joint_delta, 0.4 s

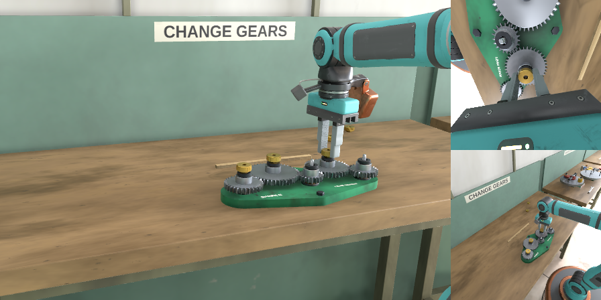R joints 12 -19 117 0 82 76, 453 -81 77, 0 0 -100, 100 4 0, 29. Base. Camera -344 660 408, 82 -49 -30, -51 -86 2

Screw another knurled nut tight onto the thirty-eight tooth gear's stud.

R501500500501501924471 B500500500
